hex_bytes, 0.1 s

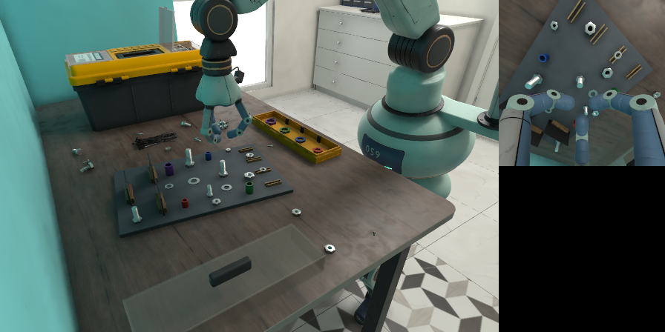R -66 338 660, 1 100 1, 55 0 -83, 22, tips 0 -19 133, 16 10 132, -16 10 132. Base. Camera 453, -1 53 85, 100 1 0

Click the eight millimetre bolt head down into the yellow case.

7BC8348238008007E3DC980081B7F37E67F17F081A7F17EF800800800
